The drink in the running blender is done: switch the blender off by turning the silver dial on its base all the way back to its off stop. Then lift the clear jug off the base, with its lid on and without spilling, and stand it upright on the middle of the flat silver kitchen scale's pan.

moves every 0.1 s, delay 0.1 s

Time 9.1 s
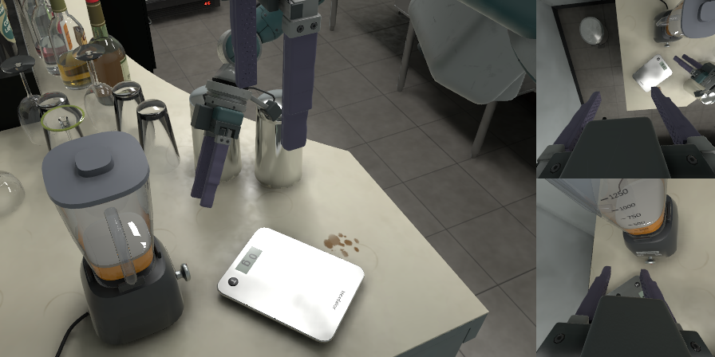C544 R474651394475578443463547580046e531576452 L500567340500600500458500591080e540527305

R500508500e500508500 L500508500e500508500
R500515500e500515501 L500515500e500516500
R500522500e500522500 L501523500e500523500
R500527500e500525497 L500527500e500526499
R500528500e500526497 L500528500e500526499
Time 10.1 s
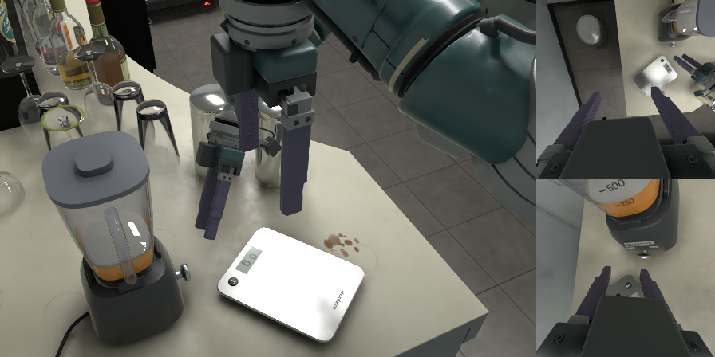C544 R474670394475578443463547580046e531593450 L500587340500600500458500591080e540545305

R500521500e500522501 L500521500e500522500
R500522500e500523501 L500522500e500522500
R500523501e500523501 L500522500e500523500
R500522500e500522501 L500521500e500522501
R500516500e500519504 L500516500e500519502
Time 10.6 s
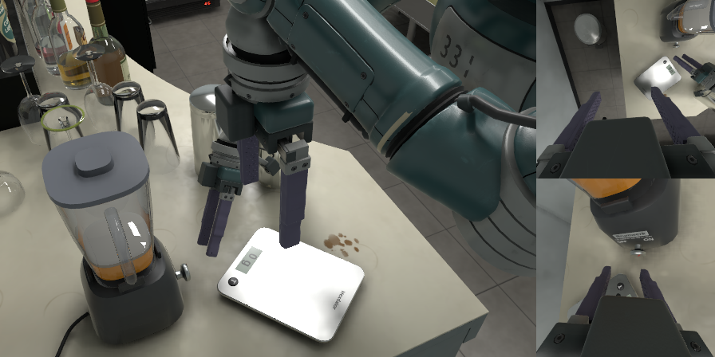C544 R474682394475578443463547580046e531604450 L500598340500600500458500591080e540556305

R500508500 L500508500
hold
hold
hold
hold
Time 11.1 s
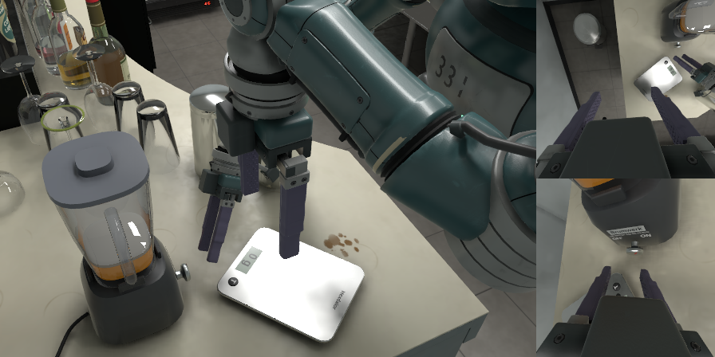C544 R474684394475578443463547580046e531609451 L500601340500600500458500591080e540561305

hold
hold
hold
hold
hold
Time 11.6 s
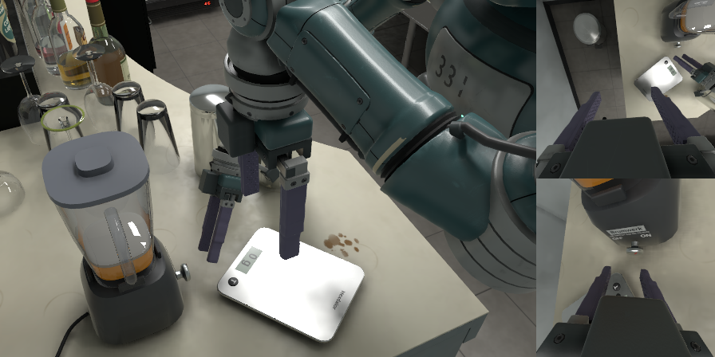C544 R474685394475578443463547580046e531609451 L500601340500600500458500591080e540561305

hold
hold
hold
hold
hold
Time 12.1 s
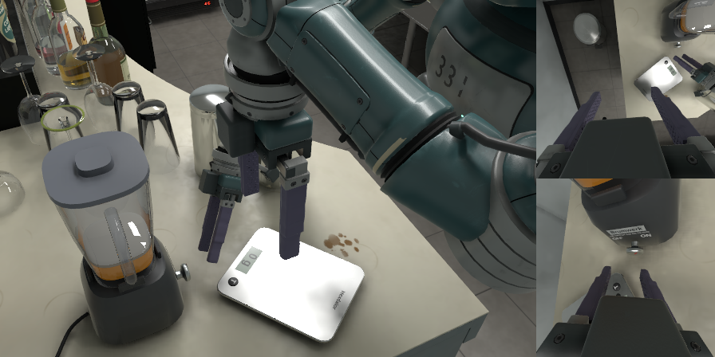C544 R474685394475578443463547580046e531609451 L500601340500600500458500591080e540561305

hold
hold
hold
hold
hold
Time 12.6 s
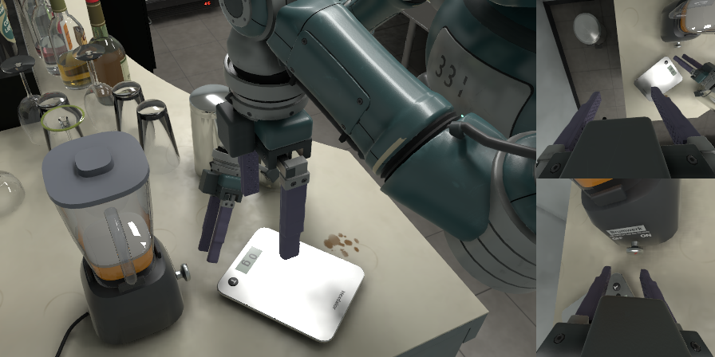C544 R474685394475578443463547580046e531609451 L500601340500600500458500591080e540561305

hold
hold
hold
hold
hold
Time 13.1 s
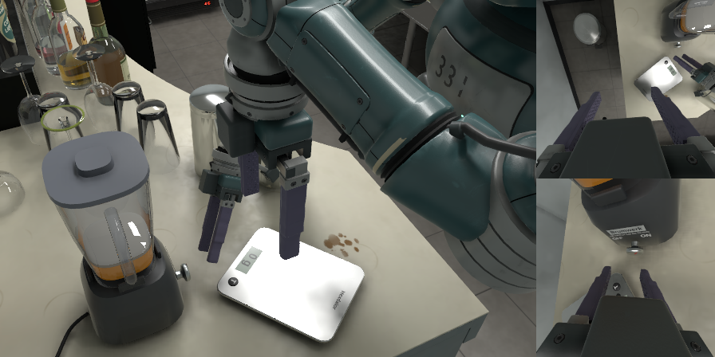C544 R474685394475578443463547580046e531609451 L500601340500600500458500591080e540561305

hold
hold
hold
hold
hold
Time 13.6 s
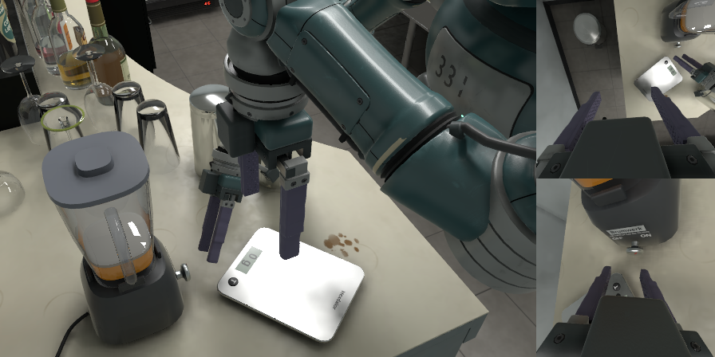C544 R474685394475578443463547580046e531609451 L500601340500600500458500591080e540561305

hold
hold
hold
hold
hold
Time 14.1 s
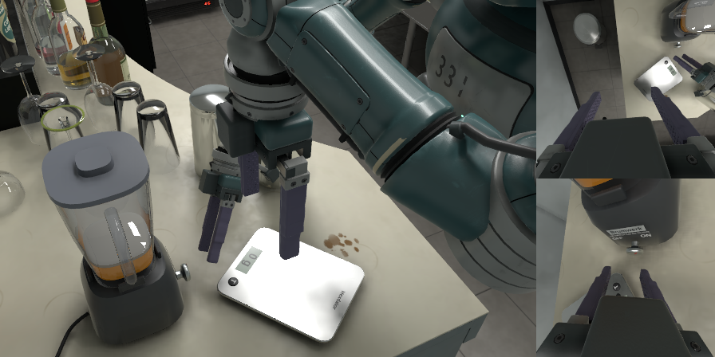C544 R474685394475578443463547580046e531609451 L500601340500600500458500591080e540561305

hold
hold
hold
hold
hold
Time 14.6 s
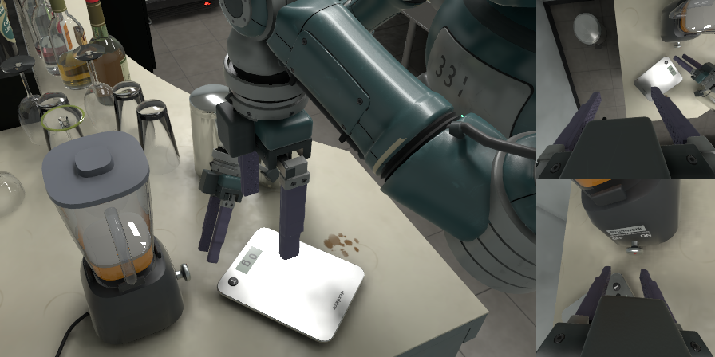C544 R474685394475578443463547580046e531609451 L500601340500600500458500591080e540561305

hold
hold
hold
R492504499497500499500
R484509497495500498500
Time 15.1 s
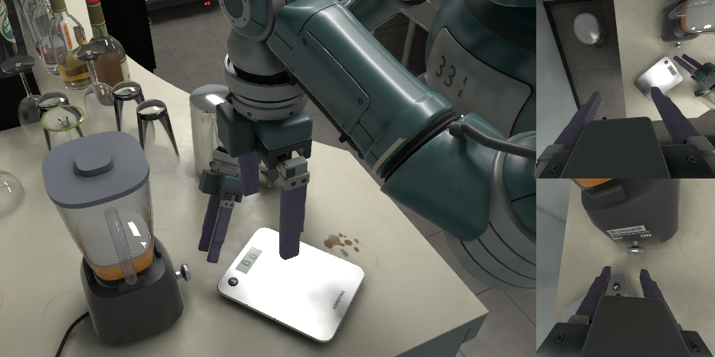C544 R474685394475578443463547580046e531609451 L500601340500600500458500591080e540561305

R477512495493499497500
R477512493493499496500
R483512491494500497500
R490512490
R496511493500500500500
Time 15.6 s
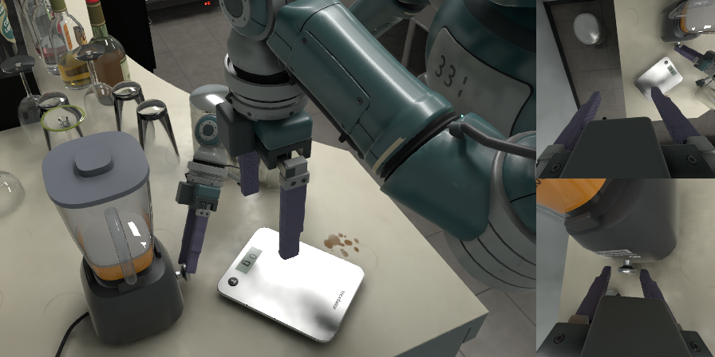C544 R465690391479572434465558574046e522613436 L500601340500600500458500591080e540561305

R497507495
R499504498
hold
hold
R500501500500500500460
